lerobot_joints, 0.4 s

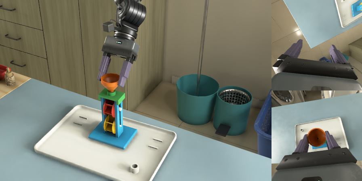R joints -24 50 -21 116 0 -40 -130, 394 -313 214, 65 4 -76, 7 -100 1, 56. L joints -6 4 -15 118 49 -111 116, 373 174 280, 5 -26 -96, -56 -80 18, 94. Torso joints 703. Camera 1169 204 786, -73 -41 -55, -49 87 0
{"right_j1.pos": -24.4, "right_j2.pos": 50.3, "right_j3.pos": -20.8, "right_j4.pos": 116.5, "right_j5.pos": -0.2, "right_j6.pos": -40.2, "right_j7.pos": -129.9, "right_grip.pos": 60, "left_j1.pos": -5.7, "left_j2.pos": 4.1, "left_j3.pos": -15.3, "left_j4.pos": 118.0, "left_j5.pos": 49.2, "left_j6.pos": -111.2, "left_j7.pos": 115.6, "left_grip.pos": 100, "t1.pos": 703.1}

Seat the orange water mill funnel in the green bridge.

{"right_j1.pos": -23.8, "right_j2.pos": 49.5, "right_j3.pos": -21.7, "right_j4.pos": 115.1, "right_j5.pos": 0.4, "right_j6.pos": -39.8, "right_j7.pos": -130.8, "right_grip.pos": 49, "left_j1.pos": -5.8, "left_j2.pos": 4.1, "left_j3.pos": -15.3, "left_j4.pos": 118.1, "left_j5.pos": 49.2, "left_j6.pos": -111.2, "left_j7.pos": 115.6, "left_grip.pos": 100, "t1.pos": 703.0}
